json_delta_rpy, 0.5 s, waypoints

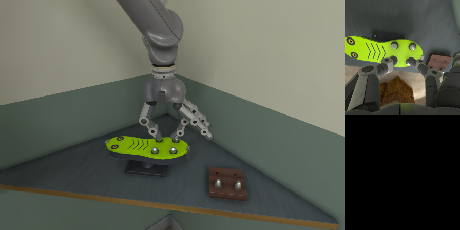R 554 160 128, 0 0 -100, 81 -58 0, 26, tips 0 -25 176, 30 124 157, 0 24 178, -30 124 157. Base. Camera 294 -288 461, 47 75 -47, 84 -54 -1

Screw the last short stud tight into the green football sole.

{"arm": {"position": {"x": -2.6, "y": 31.0, "z": -3.9}, "rotation": {"roll": 0.0, "pitch": 0.0, "yaw": 63.6}, "thumb": {"thumb_x": 0.0, "thumb_y": -0.9, "thumb_z": 0.5}, "index": {"index_x": 0.0, "index_y": 0.3, "index_z": -0.3}, "middle": {"middle_x": 0.0, "middle_y": -0.2, "middle_z": -0.1}, "ring": {"ring_x": 0.0, "ring_y": -0.4, "ring_z": 0.4}}}
